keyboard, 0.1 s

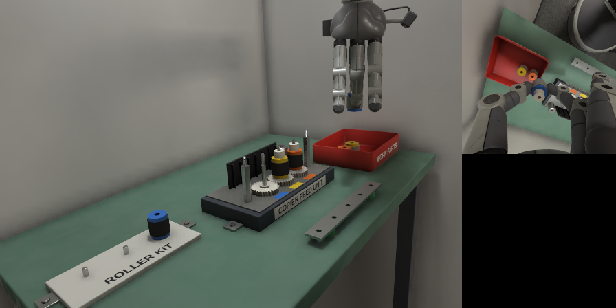R 247 118 713, 0 100 -1, -32 -1 -95, 24, tips 0 -24 175, 30 107 171, 0 23 177, -30 103 173. Camera 276, -3 30 96, 100 9 0

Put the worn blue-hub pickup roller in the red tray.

> d12 f10 w9 e5 x15
